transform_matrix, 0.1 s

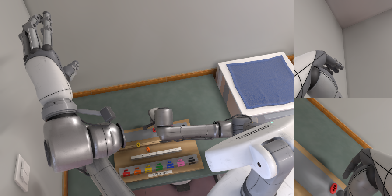R 647 -196 47, -1 0 -100, 91 -42 -1, 16, tips 16 28 122, 17 73 124, 7 47 80, -11 44 71. L 504 147 853, 77 -62 -17, -35 -19 -92, 104, tips 9 10 133, 25 -112 135, 6 -113 135, -11 -113 131. Base. Camera -7 313 1235, 52 -39 -76, -66 -75 -8
right matrix: 0.415 0.910 -0.005 0.647 0.910 -0.415 0.003 -0.196 0.000 -0.006 -1.000 0.047; gripper: 0.016; thumb: 0.016 0.028 0.122; index: 0.017 0.073 0.124; middle: 0.007 0.047 0.080; ring: -0.011 0.044 0.071
left matrix: -0.539 -0.353 0.765 0.504 -0.761 -0.186 -0.622 0.147 0.362 -0.917 -0.168 0.853; gripper: 0.104; thumb: 0.009 0.010 0.133; index: 0.025 -0.112 0.135; middle: 0.006 -0.113 0.135; ring: -0.011 -0.113 0.131
base: 0.000 0.000 0.000

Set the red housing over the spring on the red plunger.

right matrix: 0.412 0.911 0.003 0.646 0.911 -0.412 0.000 -0.195 0.001 0.002 -1.000 0.044; gripper: 0.015; ring: -0.011 0.043 0.071
left matrix: -0.539 -0.353 0.765 0.504 -0.761 -0.186 -0.621 0.147 0.361 -0.917 -0.169 0.852
